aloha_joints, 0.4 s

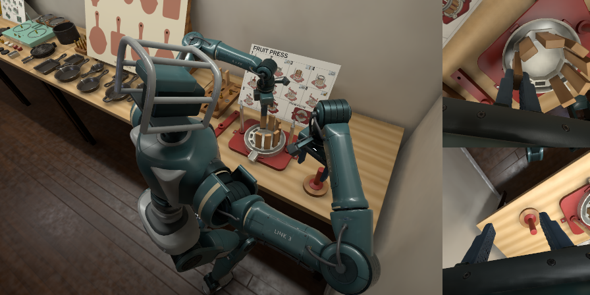R joints 154 70 -114 122 -52 110 -126, 288 -299 294, 1 1 -100, 0 100 1, 69. L joints 114 23 -108 95 -69 82 33, 456 73 148, 0 1 -100, -55 -83 -1, 11. Torso joints 305. Base. Camera -122 -503 896, 33 55 -77, 80 -59 -8
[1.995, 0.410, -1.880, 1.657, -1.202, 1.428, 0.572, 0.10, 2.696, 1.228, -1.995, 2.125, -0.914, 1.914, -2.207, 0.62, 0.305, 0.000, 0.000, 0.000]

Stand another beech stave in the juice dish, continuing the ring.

[1.981, 0.425, -1.885, 1.674, -1.219, 1.406, 0.566, 0.00, 2.695, 1.228, -1.995, 2.125, -0.914, 1.914, -2.207, 0.62, 0.305, 0.000, 0.000, 0.000]
